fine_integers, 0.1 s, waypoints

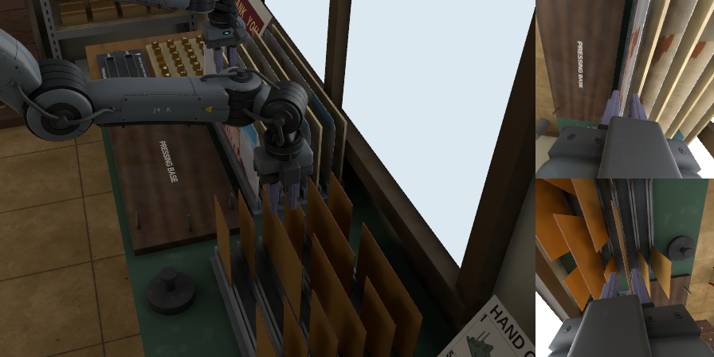R 585 -221 246, 0 0 -100, -100 -1 0, 26. L 604 285 247, 0 0 -100, 100 2 0, 21. Base. Camera 305 -1046 1021, 23 74 -64, 96 -29 0
58461,-22112,24624,-22324,22085,26,2557,60370,28455,24650,21960,22436,-1,2101,0,0,0

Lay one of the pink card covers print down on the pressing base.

58461,-22112,22624,-22401,22013,-9,2557,60370,28455,23150,22018,22359,0,2101,-34,64,-5
